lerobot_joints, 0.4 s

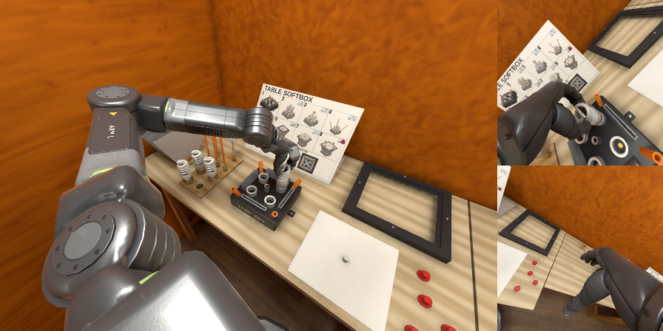R joints 101 59 -52 119 -96 108 -125, 392 -256 1212, 0 0 -100, 100 0 0, 96, tips 15 -12 123, 21 106 124, 4 106 125, -13 107 122, -28 104 102. L joints 104 75 -110 122 59 -56 53, 447 312 953, 0 1 -100, -100 7 0, 35, tips 16 -21 124, 24 -71 125, 6 -70 125, -10 -40 60, -21 -40 55. Torso joints 301. Base. Head 46 42. Camera 65 61 1397, 49 53 -69, 72 -69 -2
{"right_j1.pos": 101.4, "right_j2.pos": 58.9, "right_j3.pos": -52.3, "right_j4.pos": 119.1, "right_j5.pos": -95.6, "right_j6.pos": 108.5, "right_j7.pos": -125.2, "right_grip.pos": 100, "right_thumb_x.pos": 14.9, "right_thumb_y.pos": -12.0, "right_thumb_z.pos": 123.1, "right_index_x.pos": 21.1, "right_index_y.pos": 105.6, "right_index_z.pos": 124.2, "right_middle_x.pos": 3.9, "right_middle_y.pos": 106.3, "right_middle_z.pos": 125.3, "right_ring_x.pos": -12.6, "right_ring_y.pos": 106.7, "right_ring_z.pos": 121.6, "right_little_x.pos": -28.2, "right_little_y.pos": 104.4, "right_little_z.pos": 102.2, "left_j1.pos": 104.1, "left_j2.pos": 74.7, "left_j3.pos": -110.3, "left_j4.pos": 121.5, "left_j5.pos": 58.9, "left_j6.pos": -56.1, "left_j7.pos": 53.3, "left_grip.pos": 36, "left_thumb_x.pos": 15.7, "left_thumb_y.pos": -21.0, "left_thumb_z.pos": 124.3, "left_index_x.pos": 23.6, "left_index_y.pos": -71.0, "left_index_z.pos": 125.2, "left_middle_x.pos": 6.1, "left_middle_y.pos": -70.2, "left_middle_z.pos": 125.3, "left_ring_x.pos": -9.5, "left_ring_y.pos": -40.1, "left_ring_z.pos": 60.4, "left_little_x.pos": -20.7, "left_little_y.pos": -39.8, "left_little_z.pos": 54.7, "t1.pos": 301.4, "forward.pos": 0.0, "left.pos": 0.0, "turn_left.pos": 0.0, "pan.pos": 46.4, "tilt.pos": 42.4}

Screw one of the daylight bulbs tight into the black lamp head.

{"right_j1.pos": 101.2, "right_j2.pos": 59.0, "right_j3.pos": -52.3, "right_j4.pos": 119.3, "right_j5.pos": -95.8, "right_j6.pos": 108.3, "right_j7.pos": -125.1, "right_grip.pos": 100, "right_thumb_x.pos": 14.9, "right_thumb_y.pos": -12.0, "right_thumb_z.pos": 123.1, "right_index_x.pos": 21.1, "right_index_y.pos": 105.6, "right_index_z.pos": 124.3, "right_middle_x.pos": 3.9, "right_middle_y.pos": 106.3, "right_middle_z.pos": 125.3, "right_ring_x.pos": -12.6, "right_ring_y.pos": 106.7, "right_ring_z.pos": 121.6, "right_little_x.pos": -28.2, "right_little_y.pos": 104.3, "right_little_z.pos": 102.2, "left_j1.pos": 103.6, "left_j2.pos": 76.2, "left_j3.pos": -110.0, "left_j4.pos": 109.9, "left_j5.pos": 95.6, "left_j6.pos": -44.6, "left_j7.pos": -9.9, "left_grip.pos": 21, "left_thumb_x.pos": 15.7, "left_thumb_y.pos": -35.4, "left_thumb_z.pos": 121.3, "left_index_x.pos": 22.7, "left_index_y.pos": -62.6, "left_index_z.pos": 123.5, "left_middle_x.pos": 6.1, "left_middle_y.pos": -60.8, "left_middle_z.pos": 122.3, "left_ring_x.pos": -9.5, "left_ring_y.pos": -41.0, "left_ring_z.pos": 57.2, "left_little_x.pos": -20.8, "left_little_y.pos": -40.1, "left_little_z.pos": 52.1, "t1.pos": 302.8, "forward.pos": -0.1, "left.pos": 0.0, "turn_left.pos": 0.0, "pan.pos": 46.4, "tilt.pos": 42.4}
